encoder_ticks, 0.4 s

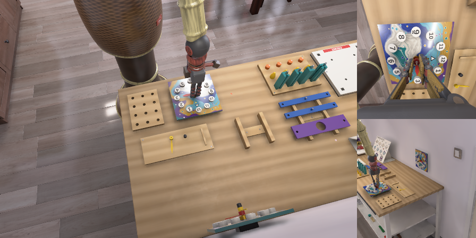R joints 31 35 44 84 0 17 116, 474 -271 60, 0 0 -100, 55 -84 0, 16. Torso joints 414. Base. Camera 617 -806 884, -18 41 -89, 94 34 -3
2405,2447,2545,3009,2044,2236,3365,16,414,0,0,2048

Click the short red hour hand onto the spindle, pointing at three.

2406,2447,2546,3010,2046,2233,3363,28,414,0,0,2048
